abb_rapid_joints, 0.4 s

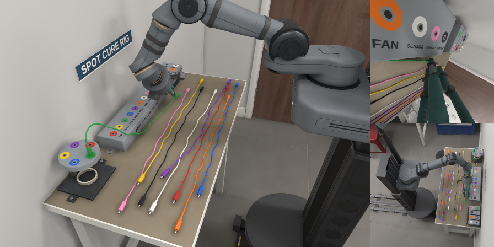R joints -15 0 62 90 -75 68 -21, 615 -68 56, 2 -72 -69, 88 -32 36, 24. Torso joints 769. Base. Camera 234 837 632, 26 -75 -61, -95 -32 -1
MoveAbsJ [-15.1,0.4,62.1,89.7,-74.7,67.5,-21.4], vmax, fine, tool0;
g_MoveTo 24.0;
Set_torso [769.5];
Set_base [0.0,0.0,0.0];

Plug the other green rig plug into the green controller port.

MoveAbsJ [-13.2,1.7,71.0,81.9,-77.2,71.8,-19.5], vmax, fine, tool0;
g_MoveTo 21.0;
Set_base [0.2,0.0,0.0];
